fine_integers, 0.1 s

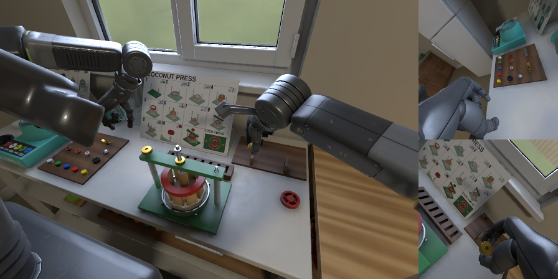R 525 -186 931, 1 0 -100, 96 29 1, 22, tips 15 27 124, 25 63 125, 6 64 125, -10 42 56, -22 42 51. L 470 221 953, 0 0 -100, 48 -88 0, 23, tips 15 -21 124, 15 -73 126, 7 -44 74, -10 -40 66, -22 -39 59. Base. Camera 112 -221 1288, 71 29 -64, 35 -94 -4
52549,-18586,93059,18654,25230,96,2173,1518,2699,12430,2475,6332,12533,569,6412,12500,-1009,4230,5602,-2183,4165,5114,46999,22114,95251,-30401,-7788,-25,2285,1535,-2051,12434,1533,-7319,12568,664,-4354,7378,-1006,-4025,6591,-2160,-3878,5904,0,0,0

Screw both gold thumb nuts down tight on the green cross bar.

49052,-16010,95536,15524,27320,34,732,1688,4469,11959,2285,5362,12236,595,5645,12214,-1040,4219,5604,-2129,4122,5195,47000,22129,95254,-30401,-7783,-27,2296,1546,-2078,12436,1527,-7287,12491,656,-4368,7312,-1013,-4024,6560,-2079,-3838,5830,2,-5,0
